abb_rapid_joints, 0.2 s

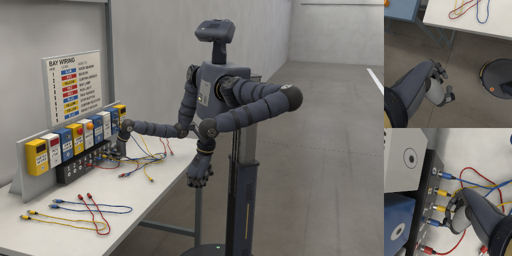R joints 9 11 -6 97 -1 -85 157, 557 -285 39, 79 16 -60, -45 -51 -73, 0, tips 17 36 106, 19 54 108, 7 45 63, -10 43 56, -21 42 51. L joints 58 104 -74 110 97 -66 18, 309 492 209, -49 -21 -84, -84 -12 52, 11, tips 17 -29 107, 18 -65 107, 7 -44 74, -10 -41 66, -21 -39 59. Torso joints 831. Base. Camera 797 1677 803, -33 -90 -29, -94 34 2
T_ROB_R: MoveAbsJ [9.4,10.5,-5.7,96.9,-1.4,-85.3,157.0], vmax, fine, tool0;
T_ROB_R: g_MoveTo 0.0;
T_ROB_R: Set_thumb [16.9,36.5,106.4];
T_ROB_R: Set_index [19.1,54.1,108.2];
T_ROB_R: Set_middle [6.8,45.1,62.7];
T_ROB_R: Set_ring [-10.0,42.7,56.4];
T_ROB_R: Set_little [-21.5,42.0,51.2];
T_ROB_L: MoveAbsJ [57.6,104.5,-74.3,110.4,97.1,-65.5,17.5], vmax, fine, tool0;
T_ROB_L: g_MoveTo 10.7;
T_ROB_L: Set_thumb [17.5,-28.7,106.7];
T_ROB_L: Set_index [17.5,-64.9,107.4];
T_ROB_L: Set_middle [6.6,-43.9,74.0];
T_ROB_L: Set_ring [-9.7,-40.5,65.6];
T_ROB_L: Set_little [-21.1,-39.2,59.5];
Set_torso [830.6];
Set_base [0.0,0.0,0.0];

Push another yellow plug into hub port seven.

T_ROB_R: MoveAbsJ [10.4,11.0,-5.3,96.0,-0.8,-85.1,156.1], vmax, fine, tool0;
T_ROB_R: Set_thumb [18.9,44.4,102.5];
T_ROB_R: Set_index [20.1,46.1,103.2];
T_ROB_R: Set_middle [6.8,45.3,63.4];
T_ROB_R: Set_ring [-9.8,42.8,56.4];
T_ROB_R: Set_little [-21.0,42.0,51.1];
T_ROB_L: MoveAbsJ [57.6,104.2,-74.2,110.4,96.9,-65.7,17.8], vmax, fine, tool0;
T_ROB_L: g_MoveTo 10.5;
T_ROB_L: Set_thumb [16.7,-29.3,106.0];
T_ROB_L: Set_index [17.1,-65.5,106.8];
T_ROB_L: Set_middle [6.6,-44.0,74.2];
T_ROB_L: Set_ring [-9.7,-40.6,65.7];
T_ROB_L: Set_little [-20.9,-39.1,59.4];
Set_base [0.1,-0.1,0.0];
